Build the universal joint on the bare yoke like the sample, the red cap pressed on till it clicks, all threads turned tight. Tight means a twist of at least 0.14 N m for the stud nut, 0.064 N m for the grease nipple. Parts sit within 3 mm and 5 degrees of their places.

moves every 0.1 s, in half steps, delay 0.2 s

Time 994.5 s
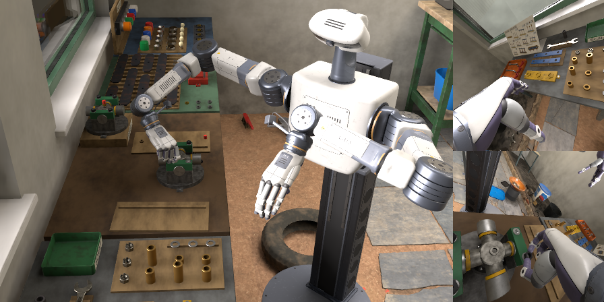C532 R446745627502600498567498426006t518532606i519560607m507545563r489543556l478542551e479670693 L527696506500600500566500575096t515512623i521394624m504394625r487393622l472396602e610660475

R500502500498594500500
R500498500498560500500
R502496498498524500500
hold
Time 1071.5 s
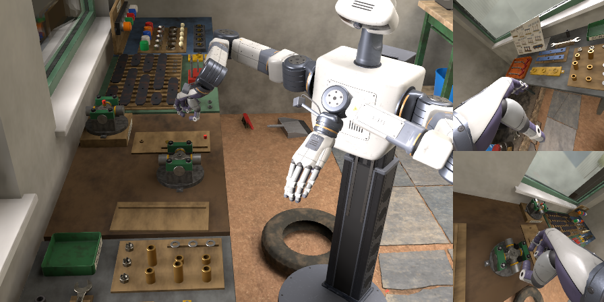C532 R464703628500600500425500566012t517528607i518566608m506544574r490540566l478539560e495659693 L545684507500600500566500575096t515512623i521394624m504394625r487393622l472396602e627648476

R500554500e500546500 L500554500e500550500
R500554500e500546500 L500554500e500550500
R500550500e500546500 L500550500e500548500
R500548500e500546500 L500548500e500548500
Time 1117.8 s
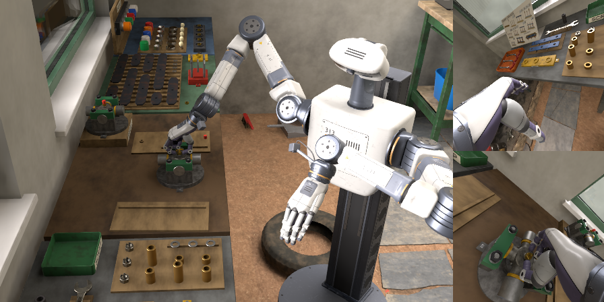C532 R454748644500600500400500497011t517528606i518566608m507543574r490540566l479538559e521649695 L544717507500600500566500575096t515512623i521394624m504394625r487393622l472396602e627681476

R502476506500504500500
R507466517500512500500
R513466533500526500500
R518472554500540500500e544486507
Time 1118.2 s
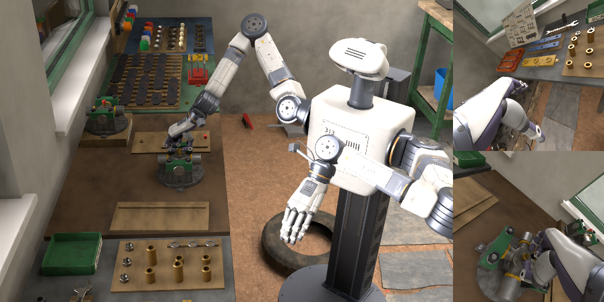C532 R454744645500600500400500500011t517528606i518566608m507543574r490540566l478538559e523647694 L544717507500600500566500575096t515512623i521394624m504394625r487393622l472396602e627681476

R521480570500550500500e546510528
R524486576500554500500e544522533
R526492576500556498500e538522529
R526494576500556498500e532522525
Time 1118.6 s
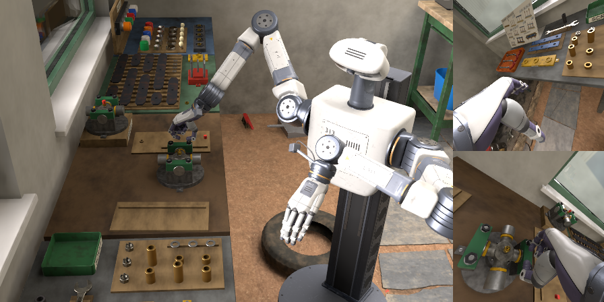C532 R458739657499600500405500530011t517528606i518566608m507543574r490540566l478539559e532644696 L544717507500600500566500575096t515512623i521394624m504394625r487393622l472396602e627681476

R524496578500558498500e527510514
R524500578502556500500
R524502578502556500500
R524500576500556498500
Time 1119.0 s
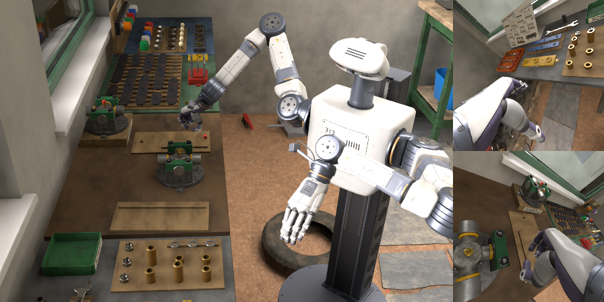C532 R464738673500600499425501566011t517528606i518566608m507543574r490540566l478539559e539648701 L544717507500600500566500575096t515512623i521394624m504394625r487393622l472396602e627681476

R525506572500556498500
R523520568502556500500
R521536564502556500500
R518548558500554498500
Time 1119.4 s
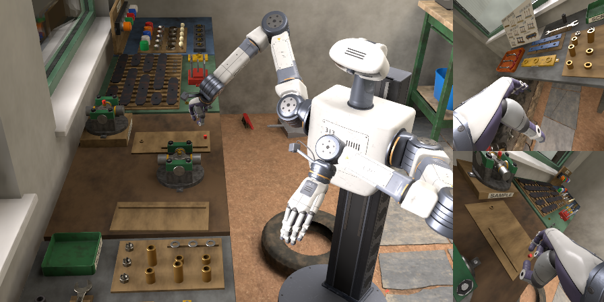C532 R469739689500600499458501591011t517528606i518566608m507543574r490540566l478539559e542646701 L544717507500600500566500575096t515512623i521394624m504394625r487393622l472396602e627681476

R516558551500556498500
R516560549500556500500
R516560547502552500500
R513556541502544500500
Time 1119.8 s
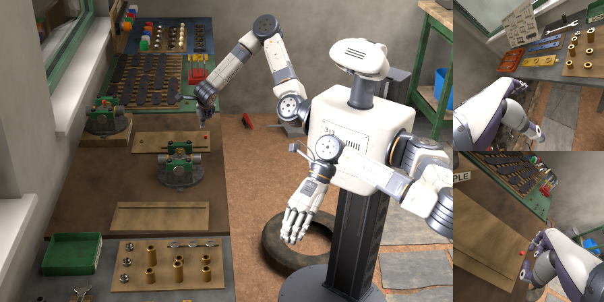C532 R473750701500600499499501600011t517528606i518566608m507543574r490540566l478539559e535649701 L544717507500600500566500575096t515512623i521394624m504394625r487393622l472396602e627681476

R510548531500532498500
R507536517500518500500
R504520506500508500500
R500508500
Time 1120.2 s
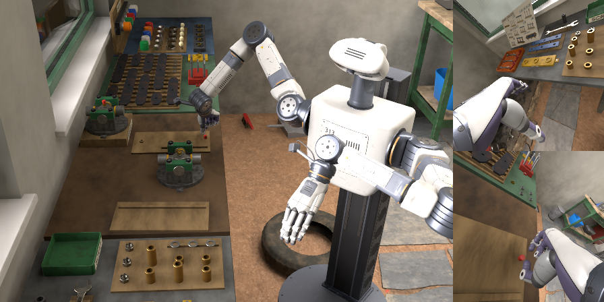C532 R476761710500600500528500596011t517528606i518566608m507543574r490540566l478539559e527656702 L544717507500600500566500575096t515512623i521394624m504394625r487393622l472396602e627681476

hold
hold
hold
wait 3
R502510500
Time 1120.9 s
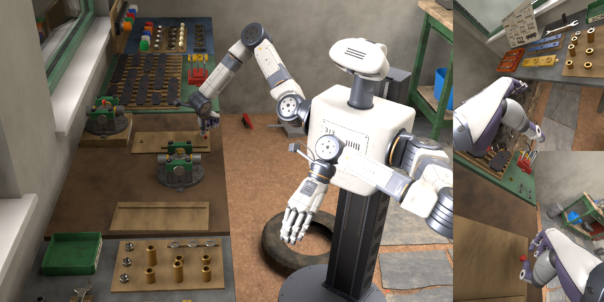C532 R476763710500600500529500596011t517528606i518566608m507543574r490540566l478539559e525657703 L544717507500600500566500575096t515512623i521394624m504394625r487393622l472396602e627681476

R502520498
R502528498
R500528500
R500520500
R500512500
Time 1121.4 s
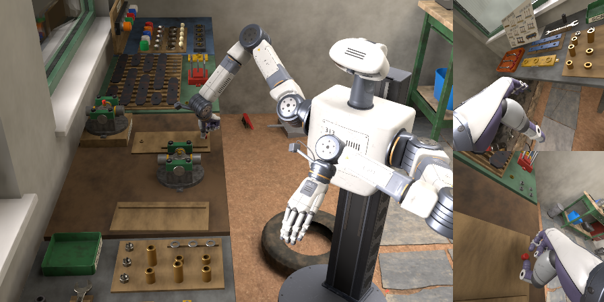C532 R476766710500600500529500596011t517528606i518566608m507543574r490540566l478539559e523659703 L544717507500600500566500575096t515512623i521394624m504394625r487393622l472396602e627681476

R500506500
hold
hold
hold
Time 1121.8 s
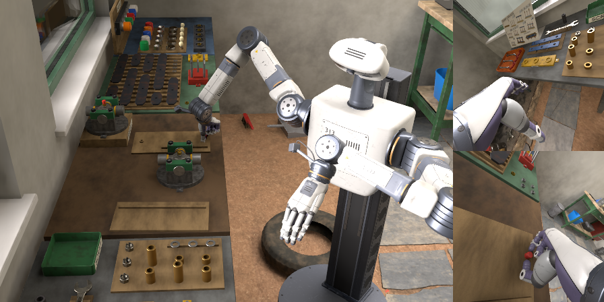C532 R476769710500600500529500596011t517528606i518566608m507543574r490540566l478539559e521660703 L544717507500600500566500575096t515512623i521394624m504394625r487393622l472396602e627681476

Rt500505500i500495500
hold
Ri500495500
Ri501495500
Ri501495500
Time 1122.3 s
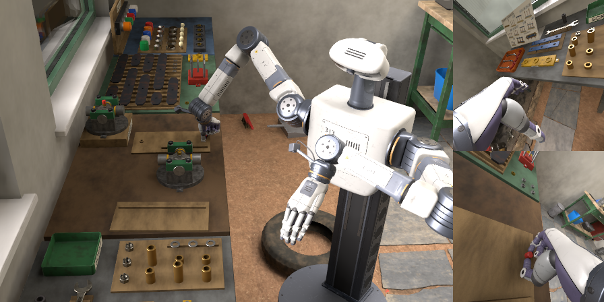C532 R476769710500600500529500596005t517532607i518561608m507543574r490540566l478539559e521661703 L544717507500600500566500575096t515512623i521394624m504394625r487393622l472396602e627681476

Rt500498499i500499499
Rt501502498i500498498m500500499r500500499l501501499
Rt502506497i501495497m500500497r500500497l501501497
Rt501507497i501494497
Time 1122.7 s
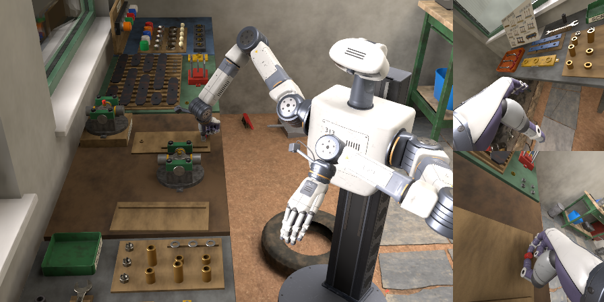C532 R476769710500600500529500596004t517532606i518558608m507543574r490540566l478539559e521660703 L544717507500600500566500575096t515512623i521394624m504394625r487393622l472396602e627681476

Ri501493497m500500497r500500497l501500497
Rt500507498m500500497r500500497
Ri501492497m500500497r500500497l500500498
Rt501507497m500500497r500500497l500500498
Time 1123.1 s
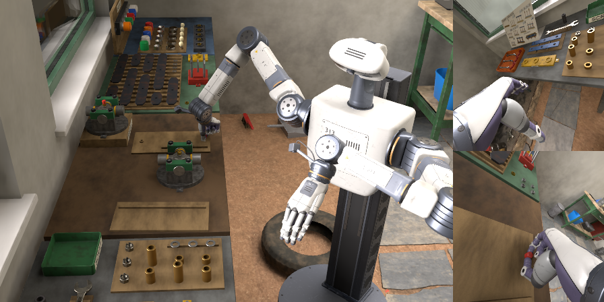C532 R476769710500600500529500596002t518534605i518558607m507543570r490540562l479539556e521661703 L544717507500600500566500575096t515512623i521394624m504394625r487393622l472396602e627681476

R500498500m500500497r500500497l500500498
R500496500
R500486500m500500497r500501498l500501498e512498505
R500474498500498500500
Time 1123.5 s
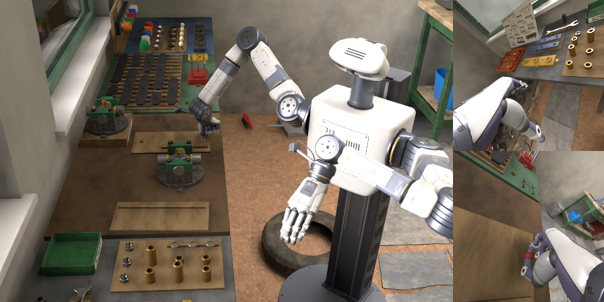C532 R476769709500600500529500596002t518534606i518557608m507543566r490540559l479539553e521660703 L544717507500600500566500575096t515512623i521394624m504394625r487393622l472396602e627681476

R497458490500494500500
R494442475500488500500m500501499r499501499l500501499
R487428459500480500500
R482420446500472500500
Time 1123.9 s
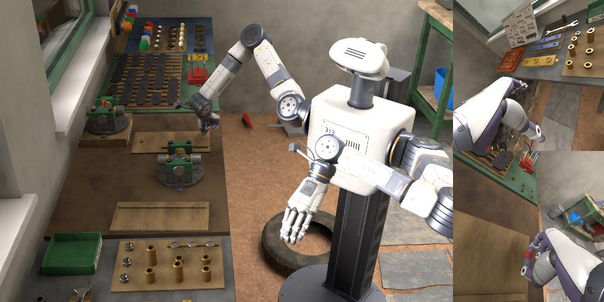C532 R476762708500600500526500596002t518534606i518557608m507543564r490541557l479540551e525658703 L544717507500600500566500575096t515512623i521394624m504394625r487393622l472396602e627681476

R481420440500468500500m500501499r500502499l500501500
R479426436500466500500
R477442430500468500500
R474460422498468500500
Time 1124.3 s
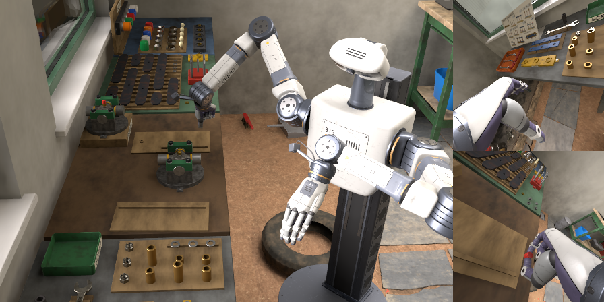C532 R472746696500600500506500600002t518534606i518557608m507545563r490543556l478542551e531651701 L544717507500600500566500575096t515512623i521394624m504394625r487393622l472396602e627681476

R471482411498468500500
R465494403498468500500e450524494
R466500399500468500500
R466502397500466500500
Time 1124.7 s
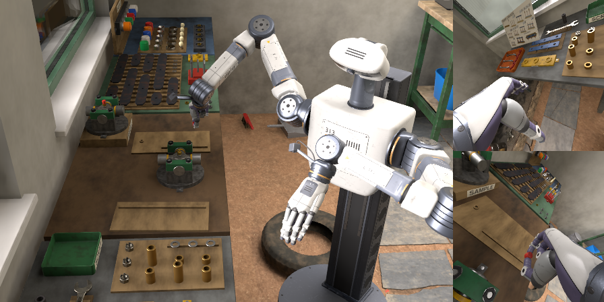C532 R466738679500600500482500598002t518534606i518557608m507545562r490543556l478542551e529650699 L544717507500600500566500575096t515512623i521394624m504394625r487393622l472396602e627681476

R466502399500466500500
R468502399498468500500
R471504411498472500500
R477510430500478500500
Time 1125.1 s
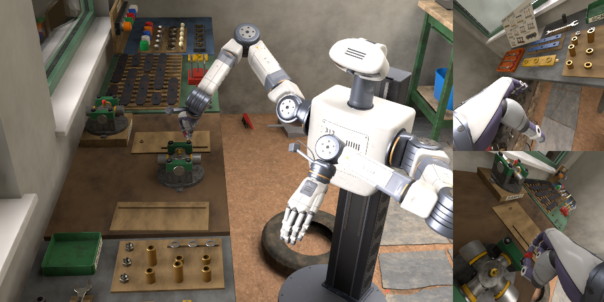C532 R459738657501600500459500591002t518534606i518557608m507545562r490543556l478542551e515657697 L544717507500600500566500575096t515512623i521394624m504394625r487393622l472396602e627681476

R485514457500486500500
R494514479498492500500
R498508494
hold
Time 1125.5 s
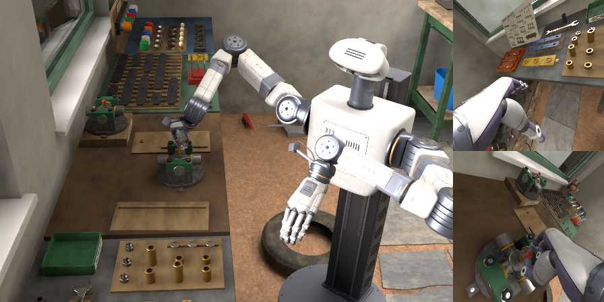C532 R454741644501600500446501584002t518534606i518557608m507545562r490543556l478542551e503665693 L544717507500600500566500575096t515512623i521394624m504394625r487393622l472396602e627681476

hold
hold
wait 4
R502504502504500500500
R502506502508500501500
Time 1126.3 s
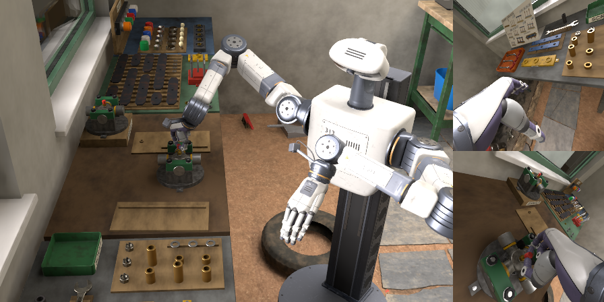C532 R454741644501600499445501584002t518534606i518557608m507545562r490543556l478542551e503666693 L544717507500600500566500575096t515512623i521394624m504394625r487393622l472396602e627681476

R500508500
R500510500
hold
hold
